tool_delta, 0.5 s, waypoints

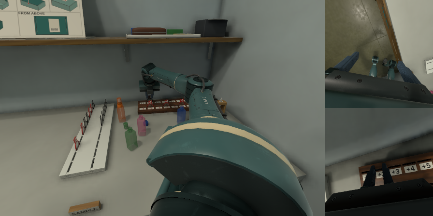R -78 349 775, -7 86 50, 99 0 14, 19. L -518 161 -53, 0 100 0, 39 0 92, 110. Base. Head -67 29. Camera 408, 0 49 87, 100 0 0

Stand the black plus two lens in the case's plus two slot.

R500500500500500500515 B500500500
